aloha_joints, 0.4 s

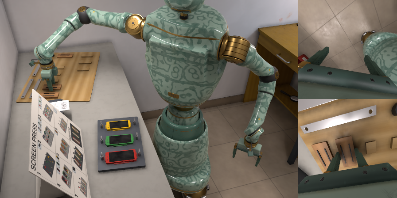R joints 51 94 -65 84 117 -77 72, 358 -630 822, 1 0 -100, -86 -51 0, 43. L joints -41 27 5 98 43 -55 13, 83 406 528, 1 0 -100, 0 -100 0, 110. Torso joints 265. Base. Camera 1240 459 1744, -69 -38 -61, -48 87 0
[-0.717, 0.472, 0.095, 1.704, 0.753, -0.957, 0.222, 1.00, 0.887, 1.632, -1.129, 1.468, 2.047, -1.350, 1.250, 0.39, 0.265, 0.000, 0.000, 0.000]

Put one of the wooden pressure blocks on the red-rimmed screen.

[-0.717, 0.472, 0.095, 1.704, 0.753, -0.957, 0.222, 1.00, 0.895, 1.645, -1.113, 1.479, 2.060, -1.380, 1.261, 0.36, 0.265, 0.000, 0.000, 0.000]
